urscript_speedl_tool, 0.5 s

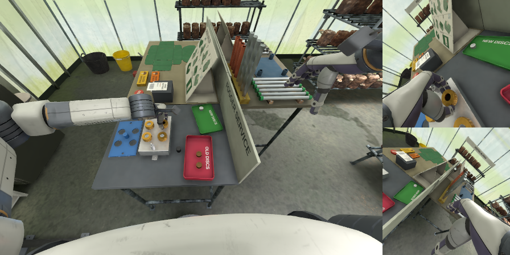R 307 245 306, 0 100 0, -10 0 99, 96, tips 15 -12 123, 21 106 124, 4 106 125, -13 107 122, -28 104 102. L -131 490 411, 0 100 0, -6 0 -100, 34, tips 14 -20 124, 24 -69 126, 5 -68 125, -9 -41 57, -21 -41 51. Base. Head -6 52. Camera 557, 0 79 61, 100 0 0

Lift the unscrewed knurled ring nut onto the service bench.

speedl(in_tool([0.000, 0.000, 0.000, 0.00, 0.00, 0.00]), a=5) # right
rq_move(0) # right
set_thumb([0.000, 0.000, 0.000]) # right
set_index([0.000, 0.000, 0.000]) # right
set_middle([0.000, 0.000, 0.000]) # right
set_ring([0.000, 0.000, 0.000]) # right
set_little([0.000, 0.000, 0.000]) # right
speedl(in_tool([0.001, 0.000, -0.019, 0.00, 0.00, -0.07]), a=5) # left
rq_move(206) # left
set_thumb([-0.001, 0.012, 0.004]) # left
set_index([0.001, -0.006, 0.000]) # left
set_middle([0.002, -0.006, 0.004]) # left
set_ring([-0.001, -0.005, -0.003]) # left
set_little([0.000, 0.000, 0.000]) # left
set_base([0.000, 0.000, 0.000])
set_head([0.00, 0.00])
